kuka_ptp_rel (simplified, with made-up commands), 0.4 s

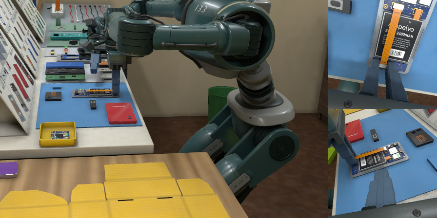R joints 75 64 -87 118 -53 33 -55, 418 -85 53, 13 88 -46, 99 -15 0, 0. L joints 94 21 -93 112 -86 87 -90, 359 22 24, -1 0 -100, -2 -100 0, 12. Torso joints 251. Base. Camera 507 1454 487, -19 -92 -34, -98 19 5

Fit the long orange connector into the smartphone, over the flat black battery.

L: PTP_REL {A1 -0.33, A2 0.09, A3 -0.31, A4 0.10, A5 -0.45, A6 -0.28, A7 0.01}
L: GRIP(9.1)
